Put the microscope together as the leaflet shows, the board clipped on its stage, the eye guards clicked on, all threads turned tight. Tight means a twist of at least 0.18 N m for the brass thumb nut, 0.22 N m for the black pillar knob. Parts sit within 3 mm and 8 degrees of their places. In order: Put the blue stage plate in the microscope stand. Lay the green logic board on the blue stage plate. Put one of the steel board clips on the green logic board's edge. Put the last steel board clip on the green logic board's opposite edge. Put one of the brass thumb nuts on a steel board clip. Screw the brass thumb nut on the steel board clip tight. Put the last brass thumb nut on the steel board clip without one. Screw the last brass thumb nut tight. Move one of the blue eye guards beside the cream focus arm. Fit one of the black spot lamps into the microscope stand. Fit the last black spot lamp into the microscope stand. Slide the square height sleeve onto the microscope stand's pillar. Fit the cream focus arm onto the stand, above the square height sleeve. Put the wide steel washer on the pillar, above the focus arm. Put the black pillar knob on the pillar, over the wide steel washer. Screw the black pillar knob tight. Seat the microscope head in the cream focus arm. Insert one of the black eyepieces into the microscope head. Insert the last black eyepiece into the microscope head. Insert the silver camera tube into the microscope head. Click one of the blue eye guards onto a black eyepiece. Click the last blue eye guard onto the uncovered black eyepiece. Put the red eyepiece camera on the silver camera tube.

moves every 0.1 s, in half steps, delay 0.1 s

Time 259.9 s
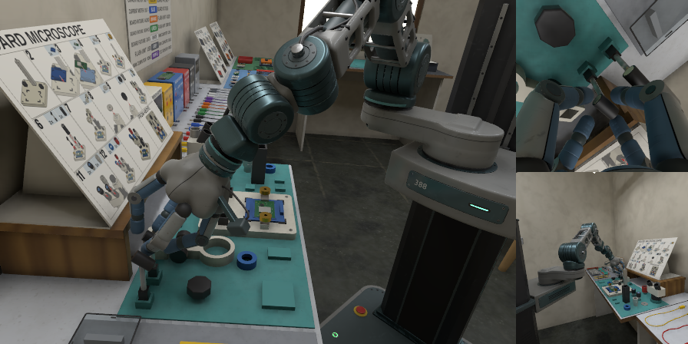C526 R469585363443582501418443501031t500475658i526500658m500526658r474500657e548492402

Rt500506500i494500500m500494500r505500500
Rt500501499i499500499m500499499r505500500
Rr505500500
Rr505500500
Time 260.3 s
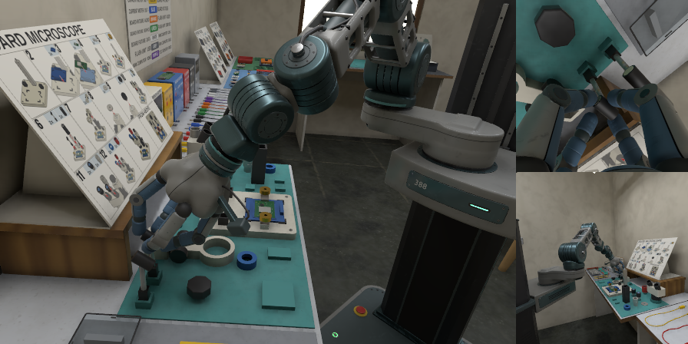C526 R469585363443582501418443501028t500478658i523500658m500524658r480500658e548492402

Rr505500500
Rr505500500
Rm500499500r505500500
Rr505500500
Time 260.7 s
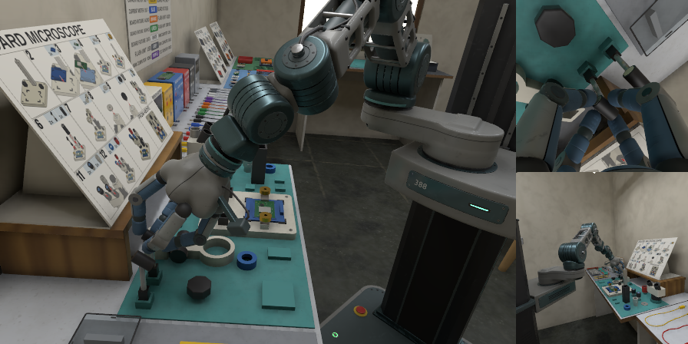C526 R469585363443582501418443501028t500477658i523500658m500524658r486500658e548492402

Rr505500500
Rr503500500
Rt500504498i494500497m500493497r505500496
Rt500508497i488500495m500487495r511500493
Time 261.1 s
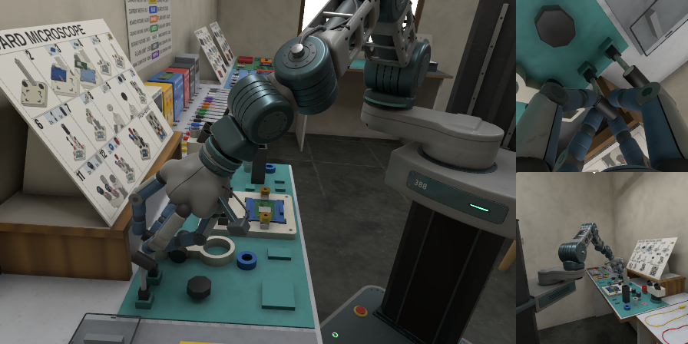C526 R469585363443582501418443501028t500477657i524500658m500524658r489500658e548492402

Rt500509496i486500494m500486494r513500492
R500498500r512500493
R500490500
R500480500i487500494m500487494r512500493
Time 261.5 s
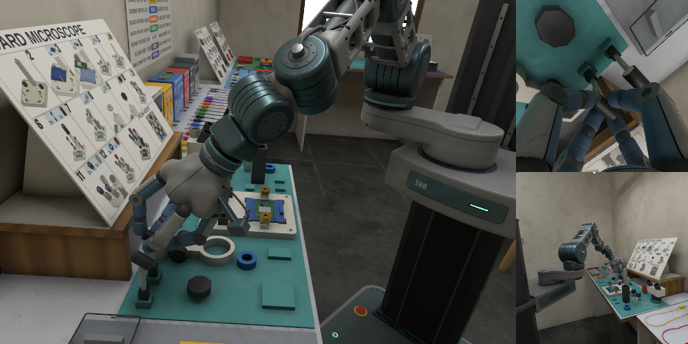C526 R469585363443582501418443501025t500479657i522500657m500523657r490500657e548492402

R502470504m500486494r513500493e512490512
R507466509i486500494e515488518
R518462529t500509496m500486493
R532460549m500485493r513500492
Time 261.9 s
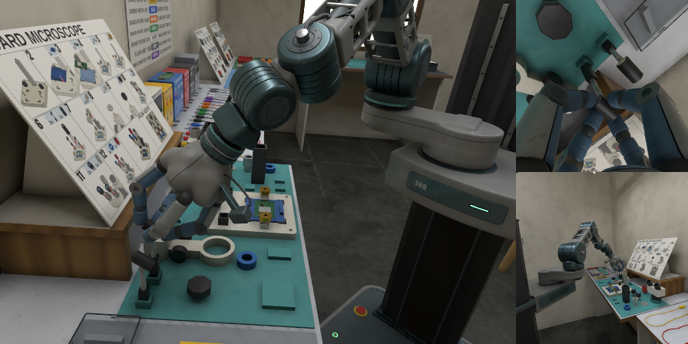C526 R470579364443582501418443501025t500479657i522500657m500523657r490500657e551488407

R544466567r514500492
R550472578
R552478581
R554482582
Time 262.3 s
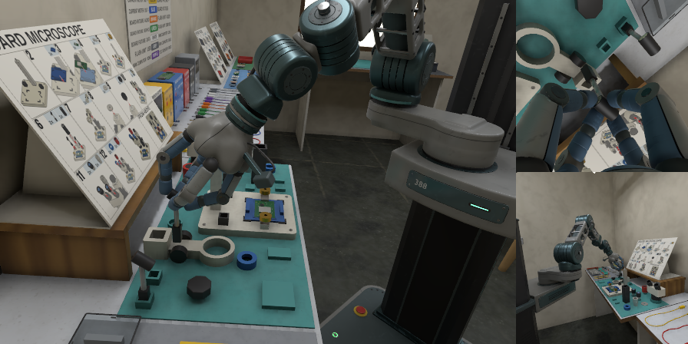C526 R479572379442582501418442501025t500479657i522500657m500523657r490500657e561478420

R552486581501502498500
R550488578
R544494567e545480550
R535500555
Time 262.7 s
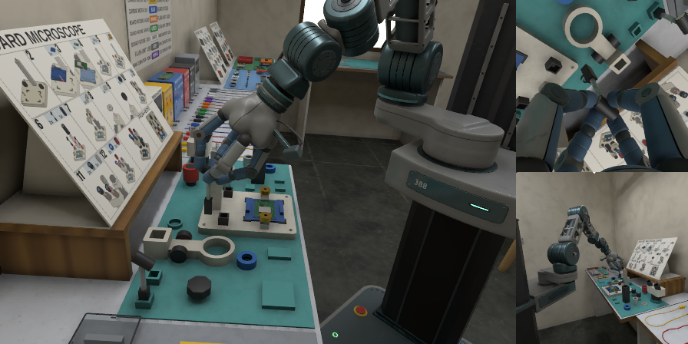C526 R491569397442582501418442502025t500479657i522500657m500523657r490500657e571472432

R523510536
R510516518
R504514505
hold
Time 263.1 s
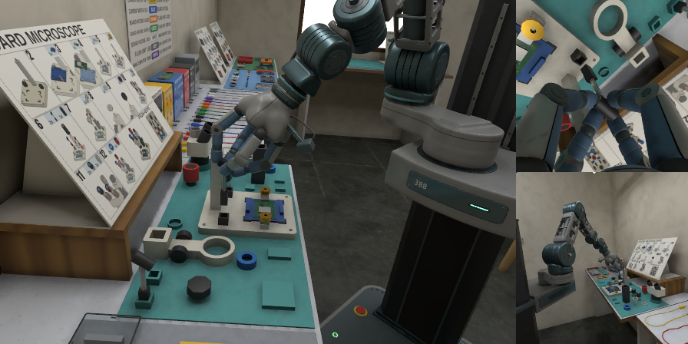C526 R494571402443582501418443502025t500479657i522500657m500523657r490500657e573471434

hold
hold
R500506500i485500493m501485493
R500512500501500503500
R500516500
